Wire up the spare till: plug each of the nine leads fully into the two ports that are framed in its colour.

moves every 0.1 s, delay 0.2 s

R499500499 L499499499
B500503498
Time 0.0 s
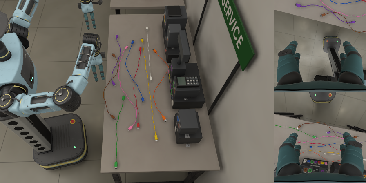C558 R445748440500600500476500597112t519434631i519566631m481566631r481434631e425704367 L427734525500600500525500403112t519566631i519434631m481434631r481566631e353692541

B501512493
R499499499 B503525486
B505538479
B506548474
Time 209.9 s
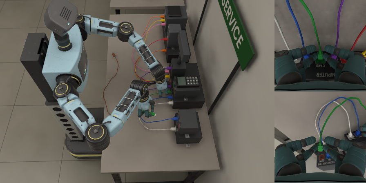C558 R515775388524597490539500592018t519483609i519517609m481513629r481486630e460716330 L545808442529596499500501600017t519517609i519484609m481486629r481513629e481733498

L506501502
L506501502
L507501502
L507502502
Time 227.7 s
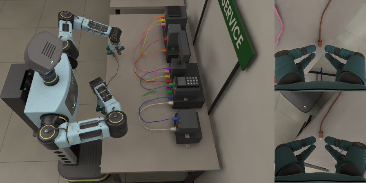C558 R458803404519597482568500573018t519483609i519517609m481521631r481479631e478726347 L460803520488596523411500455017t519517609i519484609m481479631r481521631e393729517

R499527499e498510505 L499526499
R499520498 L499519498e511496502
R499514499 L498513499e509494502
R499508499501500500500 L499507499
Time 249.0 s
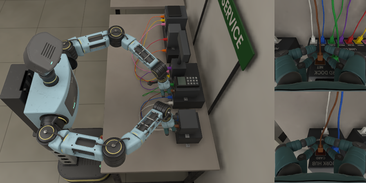C558 R547786371532595501497500600018t519483609i519517609m481515633r481486632e477721316 L545786429530595500497501600017t519517609i519484609m481487632r481514631e471722477

R500501499m500491496r500505497
Rm500488496r500509497 L501500501
Rm500487496r500512497 L501498501
Rm500488497r500510498
Rm500489497r500509499 L503499501
Rr500509499 L505500501
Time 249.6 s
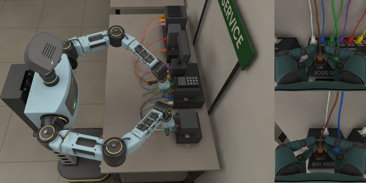C558 R547786371532595501497500600018t519483609i519517609m481514631r481486631e478721316 L545785429530595500497501600017t519517609i519484609m481487632r481514631e471722477

Rm500488496r500510498
hold
hold
L503500500
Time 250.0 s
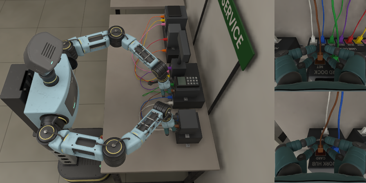C558 R547786371532595501497500600018t519483609i519517609m481514632r481487633e478721316 L546785429530596500497501600017t519517609i519484609m481487632r481514631e471722477

L503499499
L504499499
L506500500
hold
L506501500
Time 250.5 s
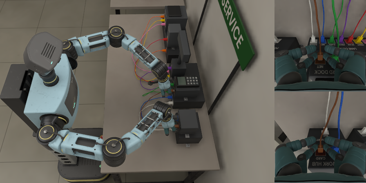C558 R547786371532595501497500600018t519483609i519517609m481514632r481487633e478721316 L546785429530596500497500600017t519517609i519484609m481487632r481514631e471722476

hold
hold
hold
R499500500 L500500500
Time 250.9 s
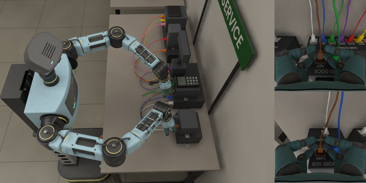C558 R547786371532595501497500600018t519483609i519517609m481514632r481487633e478721316 L547785429530595500497501600017t519517609i519484609m481487632r481514631e471722476

R498499500 L498500500
hold
hold
hold
hold
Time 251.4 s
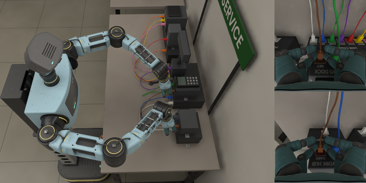C558 R547786371532595501497500600018t519483609i519517609m481514632r481487633e477720315 L547785429530595500497500600017t519517609i519484609m481487632r481514631e471722477

hold
hold
R498500500
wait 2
Rm500507500r500493500
Rm500508500r500492500
Rm500507499r500492499
Rm500507499r500493499
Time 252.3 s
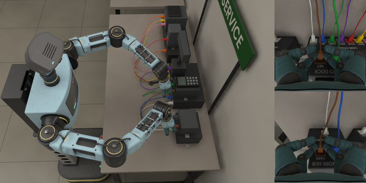C558 R547786371532595501497500600018t519483609i519517609m481515632r481486633e477720315 L547785429530595500497500600017t519517609i519484609m481487632r481514631e471722477

R499499500m500502499r500498499
Rr500500499
Rm500499500
Rm500499500
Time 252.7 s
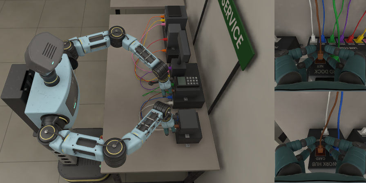C558 R547786371532595501497500600018t519483609i519517609m481522631r481478632e477720315 L547785429530595500497500600017t519517609i519484609m481487632r481514631e471722477

hold
Rm500499500
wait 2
Lm500492500r500509500
Lm500493499r500508499
hold
Lm500493499r500505500
Lm500497500r500501501
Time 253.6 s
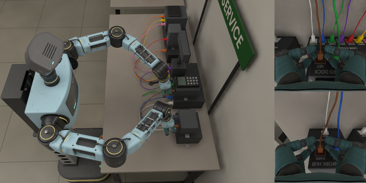C558 R547786371532595501497500600018t519483609i519517609m481521631r481479631e477720315 L547785429530595500497500600017t519517609i519484609m481482631r481521630e471722477

hold
Lr500499501
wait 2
L493500500
L488500499e498495504
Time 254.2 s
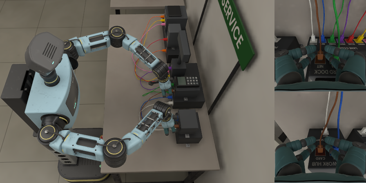C558 R547786371532595501497500600018t519483609i519517609m481521631r481479631e477720315 L547785429530595500497500600017t519517609i519484609m481478631r481522631e471722477

L485500500e498496506
L485500500
L490500500
hold
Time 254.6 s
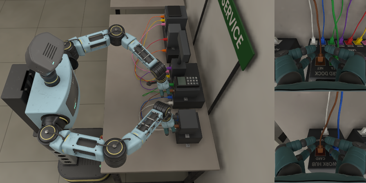C558 R547786371532595501497500600018t519483609i519517609m481521631r481479631e477720315 L543785429530595500497500600017t519517609i519484609m481478631r481521631e470720479

L498500500
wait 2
Lm500508500r500492500
Lr500491500
Lm500509500r500491500
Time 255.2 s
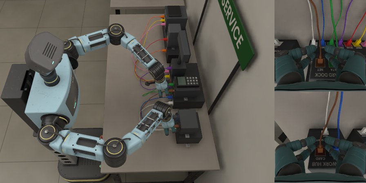C558 R547786371532595501497500600018t519483609i519517609m481521631r481479631e477720315 L542786429530595500497501600017t519517609i519484609m481479631r481521631e469720480

Lm500506500
Lr500497500
hold
hold
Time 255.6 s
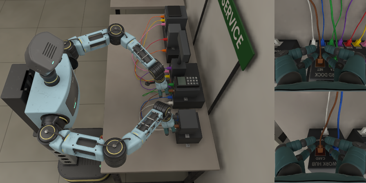C558 R547786371532595501497500600018t519483609i519517609m481521631r481479631e477720315 L542786429530595500497501600017t519517609i519484609m481487631r481513631e469720480

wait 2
L500498500
L502497499
L505497500
L507499500r500499499
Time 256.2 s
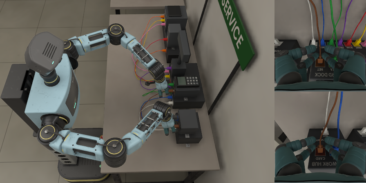C558 R547786371532595501497500600018t519483609i519517609m481521631r481479631e477720315 L542786429530595500497500600017t519517609i519484609m481489631r481512631e470720480

L509500500m500501499r500498499
L510500500
L511501500m500502498r500496498
L511501501m500503498r500495498
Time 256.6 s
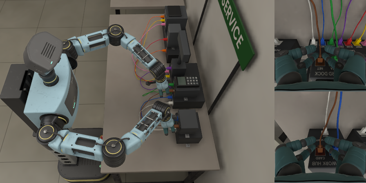C558 R546785371532595501497500600018t519483609i519517609m481521631r481479631e477720315 L543785429529596500497500600017t519517609i519484609m481488631r481512631e470721478

Lm500505498r500494498
L506502500
Lm500503500r500498500
Lm500506500r500496500
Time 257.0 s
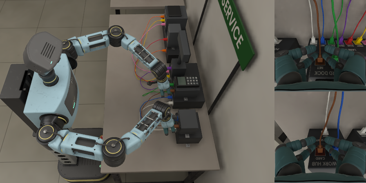C558 R546786371532595501497500600018t519483609i519517609m481521631r481479631e477720316 L545785429530596500497500600017t519517609i519484609m481486631r481513631e471721477

Lm500506501r500494500
Lr500491499
Lm500509499r500490498
Lm500512496r500487496
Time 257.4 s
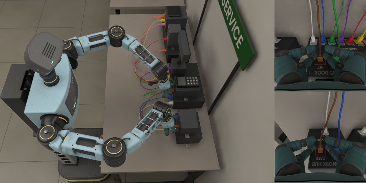C558 R547786371532595501497500600018t519483609i519517609m481521631r481479631e477720315 L546786429530595500497500600017t519517609i519484609m481486633r481514633e471721477

hold
hold
L499500499m500503497r500497497
Lm500501498
hold
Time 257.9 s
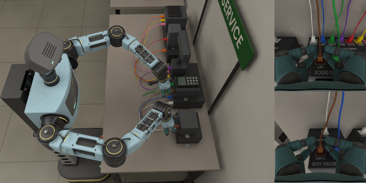C558 R547786371532595501497500600018t519483609i519517609m481521631r481479631e477720315 L546786429530595500497500600017t519517609i519484609m481486633r481514633e471721477

Lm500504497r500494497
Lm500507496r500491496
Lm500510496r500488495
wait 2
L498498499m500506500r500495500
Lm500508499r500493500
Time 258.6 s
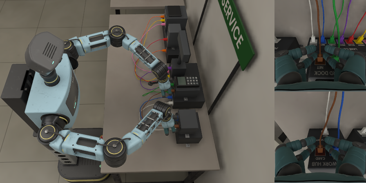C558 R547786371532595501497500600018t519483609i519517609m481521631r481479631e477720315 L546786429530595500497501600017t519517609i519484609m481486631r481514631e471721477

Lm500509499
Lm500511497r500490498
Lm500513496r500487496
Lm500513494r500486494
Lm500500498r500497498
Lm500494498r500501498
Lm500494499r500505499
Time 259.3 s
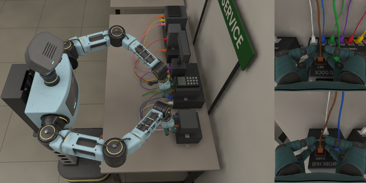C558 R547786371532595501497500600018t519483609i519517609m481521631r481479631e477720315 L546786429530595500497500600017t519517609i519484609m481487633r481514633e471721477

Lm500491500r500509500
Lm500495501r500509501
Lm500498500r500504500
Lr500500499
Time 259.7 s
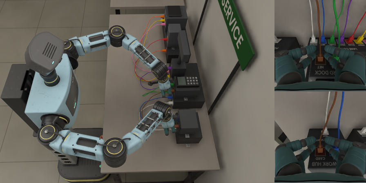C558 R547786371532595501497500600018t519483609i519517609m481521631r481479631e477720315 L546786429530595500497501600017t519517609i519484609m481480632r481520632e471721477

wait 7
R496496499 L494491500
R494492499 L489482501
R491487499 L484472507500500498500
R489483499500500499500 L483469516500499497500
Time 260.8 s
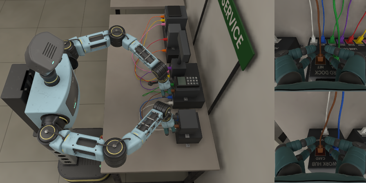C558 R547785371532595501497500600018t519483609i519517609m481521631r481479631e477719314 L545784429530595500497500600017t519517609i519484609m481479632r481521631e470720478

R487479499500498498500 L482473534501499495500
R486477498500496496500 L483478551501499494500e470489543
R485478495500493494500 L481482568501499492500
R484479493501490492500 L480484577500499491500
